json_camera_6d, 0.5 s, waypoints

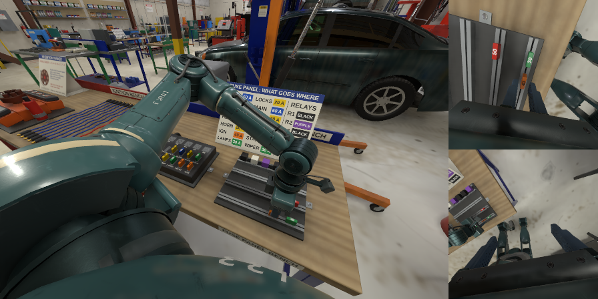R 395 7 63, 0 77 64, 73 44 -52, 110. L 151 174 446, 0 77 64, -42 58 -70, 22. Base. Head 43 40. Camera 486, 0 -77 -64
{"right": {"position": [0.395, 0.007, 0.063], "rotation": [0.683, -0.469, 0.560, 0.730, 0.439, -0.523], "gripper": 0.110}, "left": {"position": [0.151, 0.174, 0.446], "rotation": [0.909, 0.268, -0.318, -0.416, 0.584, -0.697], "gripper": 0.022}, "base": [0.000, 0.000, 0.000], "head": [0.751, 0.698]}

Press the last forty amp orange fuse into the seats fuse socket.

{"right": {"position": [0.395, 0.007, 0.063], "rotation": [0.683, -0.469, 0.560, 0.730, 0.439, -0.523], "gripper": 0.110}, "left": {"position": [0.150, 0.186, 0.456], "rotation": [0.911, 0.266, -0.316, -0.413, 0.585, -0.698], "gripper": 0.016}, "base": [0.000, 0.000, 0.000], "head": [0.749, 0.697]}
